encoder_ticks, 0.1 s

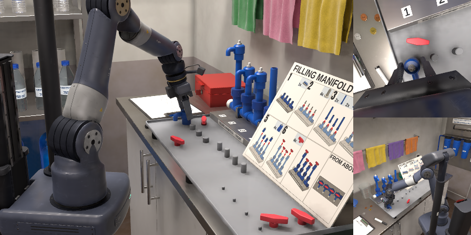R joints -64 30 87 -12 53 45, 307 423 80, 24 11 -97, 42 -91 0, 47. Torso joints 485. Base. Camera 473 -1126 580, -12 94 -31, 99 13 -1
1319,2385,3034,1909,2646,2564,47,485,0,0,2048

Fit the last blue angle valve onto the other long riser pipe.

1318,2384,3034,1909,2648,2565,7,485,0,0,2048
